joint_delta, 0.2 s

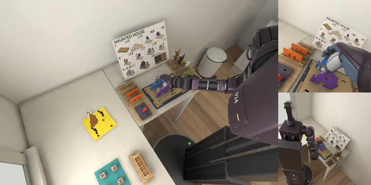R joints -27 15 2 106 -25 -38 77, 342 -287 150, 36 9 -93, 67 -72 19, 26, tips 12 20 104, 20 59 105, 6 59 105, -9 34 54, -18 33 49. Torso joints 926. Base. Camera 353 242 921, 10 -50 -86, -97 -25 3

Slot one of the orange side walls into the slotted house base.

R621465410441390373501499t500499500i500500500m500500500r500500501l500500501 B500500500
